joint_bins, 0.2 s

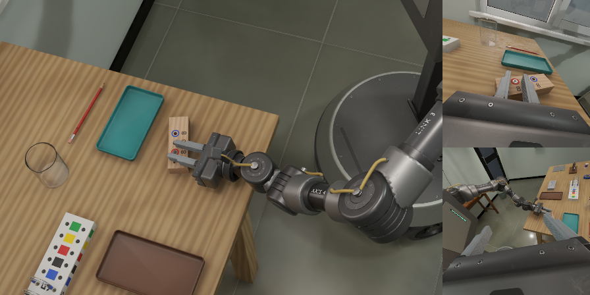R joints 81 58 -35 119 -63 37 -82, 442 -188 415, 7 91 -40, 99 -11 -8, 110. L joints 74 34 -121 87 31 -14 -100, 686 118 43, 75 -63 -21, -65 -76 -1, 24. Torso joints 679. Camera 657 813 1378, -4 -45 -89, -95 29 -10

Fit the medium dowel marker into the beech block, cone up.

128 128 128 128 128 128 128 255 129 128 128 129 127 127 128 55 128
